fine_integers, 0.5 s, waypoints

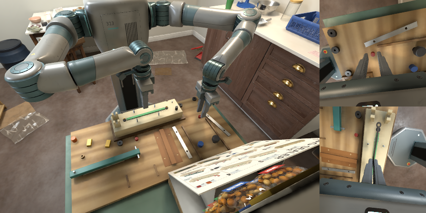R 480 -7 146, 1 -1 -100, -100 1 -1, 4. L 556 267 58, 0 0 -100, 100 -3 0, 30. Base. Camera 982 -131 688, -63 25 -73, 36 93 0
48033,-746,14580,-22134,22278,-150,409,55614,26749,5761,22516,21907,-3,2968,0,0,0

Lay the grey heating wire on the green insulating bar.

47584,-352,10905,-22195,22255,-42,510,55645,26686,5746,22520,21910,7,2968,-1,-1,3
